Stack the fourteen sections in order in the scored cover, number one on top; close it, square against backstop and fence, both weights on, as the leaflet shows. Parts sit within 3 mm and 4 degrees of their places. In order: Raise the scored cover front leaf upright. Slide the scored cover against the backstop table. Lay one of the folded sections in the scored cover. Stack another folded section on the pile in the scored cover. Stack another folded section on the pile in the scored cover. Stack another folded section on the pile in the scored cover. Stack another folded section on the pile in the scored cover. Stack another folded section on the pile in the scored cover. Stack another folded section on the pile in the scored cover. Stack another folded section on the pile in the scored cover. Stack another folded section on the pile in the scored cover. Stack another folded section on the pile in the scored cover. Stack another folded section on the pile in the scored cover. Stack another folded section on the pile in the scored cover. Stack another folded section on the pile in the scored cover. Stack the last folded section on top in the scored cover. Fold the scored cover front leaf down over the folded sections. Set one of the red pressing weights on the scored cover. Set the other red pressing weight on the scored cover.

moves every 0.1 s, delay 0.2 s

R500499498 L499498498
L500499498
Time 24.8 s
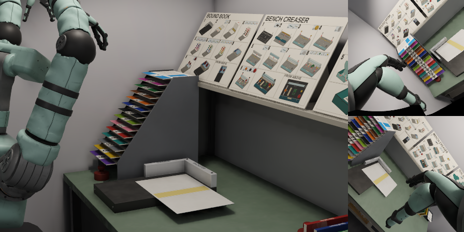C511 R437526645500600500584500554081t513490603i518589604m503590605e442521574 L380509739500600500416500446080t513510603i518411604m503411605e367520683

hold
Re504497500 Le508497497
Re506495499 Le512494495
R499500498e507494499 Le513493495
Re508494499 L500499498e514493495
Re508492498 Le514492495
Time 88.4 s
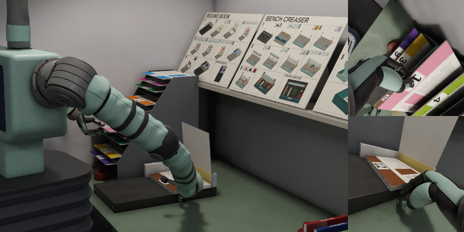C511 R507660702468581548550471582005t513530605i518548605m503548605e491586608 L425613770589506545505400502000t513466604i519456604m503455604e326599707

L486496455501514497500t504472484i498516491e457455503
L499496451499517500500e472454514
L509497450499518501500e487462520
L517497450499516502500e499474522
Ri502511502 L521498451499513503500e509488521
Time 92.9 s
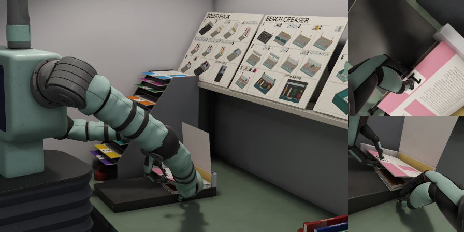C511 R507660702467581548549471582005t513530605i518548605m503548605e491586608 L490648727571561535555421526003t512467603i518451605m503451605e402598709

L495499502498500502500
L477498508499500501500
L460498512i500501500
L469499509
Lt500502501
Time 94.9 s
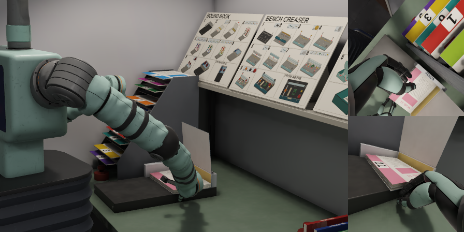C511 R507660702468581548549471582005t513530605i518548606m503548605e491586608 L465603741576548544549413510011t513473605i518449605m503448605e380594725

L495465536498500499500e503477519
L498468541496499500500e507475517
L500469544495499501500e511472515
L501471545494500501500e514471514
L501472545494500501500e516470512
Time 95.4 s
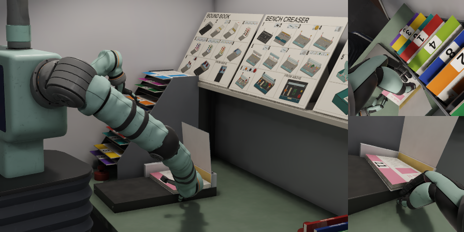C511 R507660702468581548549471582005t513530605i518548606m503548605e491586608 L463584762576550542548414515011t513473605i518449605m503448605e383581735

L501474543494499501500e519470509
Ri502511502 L502478540495499501500
L502484536497499501500
L503491530
L503496524500500500500
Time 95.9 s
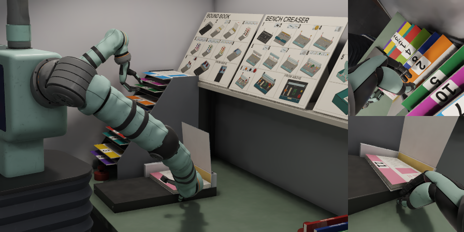C511 R507660702468581548549471582005t513530605i518548605m503548605e491586608 L465572784574556537550417524011t513473605i518449605m503448605e392564740

Ri502511502 L501498514
hold
hold
L498500500
L500500501
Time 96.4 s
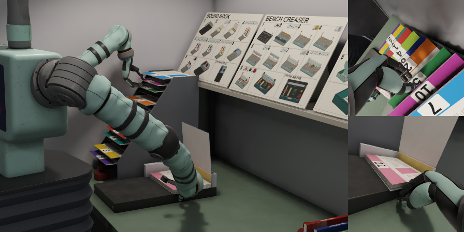C511 R507660702468581548550471582005t513530605i518548605m503548605e491586608 L466571791574556536550417524011t513473605i518449605m503448605e396560740

Ri501512502 L509500506
L518499510
L517499509500499500500
L511499506t500497500i500501500m500502500
L504499503501500499500t500495500i500503500m500505500
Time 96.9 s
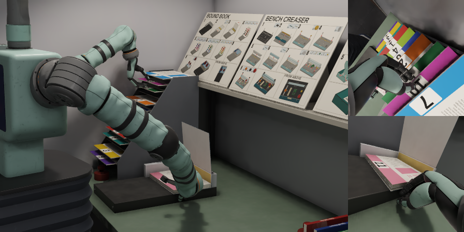C511 R507660702468581548550471582005t513530605i518548605m503548605e491586608 L472571794574556536551417525011t513473605i518449605m503448605e401556739

L500498501501500497500t500495500
L498499501502500496500t500495500i500504500m500505500
Ri502512502 L497499501503500494500t500495500m501500500
L498499500503500493500t500498499i500499500m500501499
L497499499503500493500t501487494i499506497m500505497
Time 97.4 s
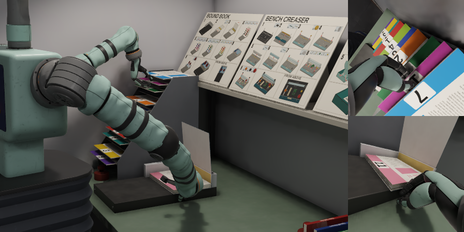C511 R507660702468581548549471582005t513530605i518548605m503548605e491586608 L474571795577551538546414522003t513468605i518452605m503452606e401556739

Ri502512503 L489500496505500490500t502477488i499514493m500510495
L479501492507500486500t504471484i499519491m501512494
L471501488507500484500t504474485
L466501485507500483500e455544492
Ri501512502 L462501483508501483500e454543486
